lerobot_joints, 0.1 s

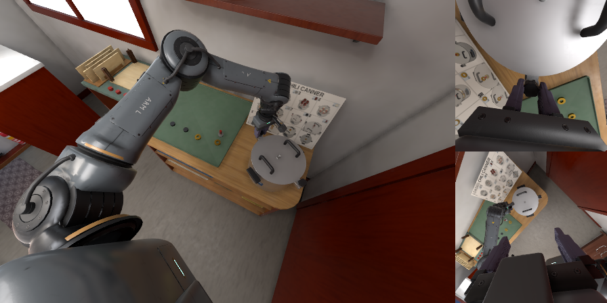R joints 153 1 -139 52 74 110 -54, 450 -13 745, 16 11 -98, -31 -94 -16, 94. L joints 104 23 -131 71 -60 23 -145, 602 241 177, 0 0 -100, -96 27 0, 30. Torso joints 766. Base. Head 47 63. Camera 203 46 789, 31 33 -89, 73 -68 0
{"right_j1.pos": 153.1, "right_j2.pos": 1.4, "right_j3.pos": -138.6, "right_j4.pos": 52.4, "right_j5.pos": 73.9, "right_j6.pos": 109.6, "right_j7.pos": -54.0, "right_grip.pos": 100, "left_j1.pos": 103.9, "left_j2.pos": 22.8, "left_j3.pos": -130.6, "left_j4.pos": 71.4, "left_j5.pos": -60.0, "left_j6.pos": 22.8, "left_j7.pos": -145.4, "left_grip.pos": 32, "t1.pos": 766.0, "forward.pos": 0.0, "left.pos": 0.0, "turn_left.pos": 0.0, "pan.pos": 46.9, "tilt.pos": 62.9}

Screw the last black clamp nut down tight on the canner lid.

{"right_j1.pos": 153.1, "right_j2.pos": 1.4, "right_j3.pos": -138.6, "right_j4.pos": 52.4, "right_j5.pos": 73.9, "right_j6.pos": 109.7, "right_j7.pos": -54.0, "right_grip.pos": 100, "left_j1.pos": 104.5, "left_j2.pos": 22.2, "left_j3.pos": -132.4, "left_j4.pos": 71.9, "left_j5.pos": -58.3, "left_j6.pos": 23.7, "left_j7.pos": -152.8, "left_grip.pos": 0, "t1.pos": 765.8, "forward.pos": 0.0, "left.pos": 0.0, "turn_left.pos": 0.0, "pan.pos": 46.8, "tilt.pos": 62.9}
